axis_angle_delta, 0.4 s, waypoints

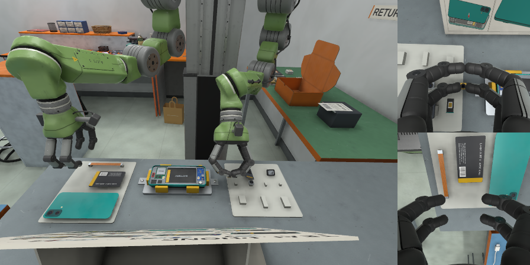R 473 -390 84, 0 0 -100, 100 0 0, 52, tips 18 -34 133, 18 34 133, -18 34 133, -18 -34 133. L 513 27 57, 62 0 -79, 1 -100 0, 0, tips 18 8 130, 18 -5 130, -18 -11 131, -18 10 131. Base. Camera 861 -71 440, -82 2 -57, 0 100 3

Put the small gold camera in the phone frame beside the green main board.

right position: 0.0 -0.1 0.0; rotation: 0.80 0.60 0.00 0.1; gripper: 5.3; thumb: 0.0 0.0 0.1; index: 0.0 0.1 0.0; middle: 0.0 0.1 0.0; ring: 0.0 -0.1 0.0
left position: 1.0 -13.7 0.1; rotation: 0.87 0.35 0.34 0.1; gripper: 0.0; thumb: 0.0 -0.1 0.0; index: 0.0 0.2 -0.1; middle: 0.0 0.4 -0.2; ring: 0.0 -0.4 -0.2
base: 0.0 0.0 0.0
